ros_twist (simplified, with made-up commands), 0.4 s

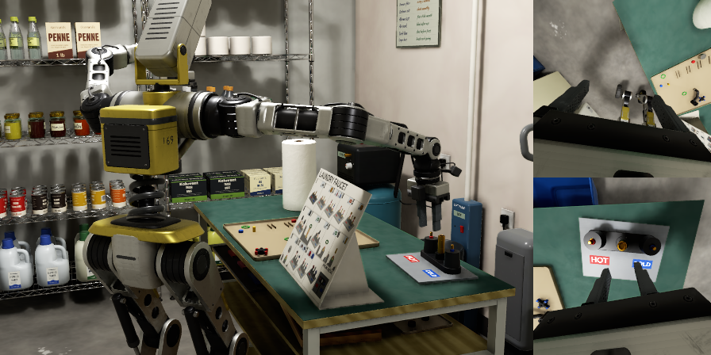R 299 -661 127, 8 -6 -99, -58 -82 0, 41. L 511 264 410, 0 0 -100, 2 -100 0, 110. Base. Camera -1358 -988 581, 88 43 -19, 44 -90 -2

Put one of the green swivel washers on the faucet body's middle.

right_twist: {linear: {x: 0.071, y: 0.229, z: 0.007}, angular: {x: 0.03, y: 0.04, z: 0.00}}
right_gripper: {position: 0.041}
left_twist: {linear: {x: 0.000, y: 0.000, z: 0.000}, angular: {x: 0.00, y: 0.00, z: 0.00}}
left_gripper: {position: 0.110}
cmd_vel: {linear: {x: 0.000, y: 0.000}, angular: {z: 0.000}}
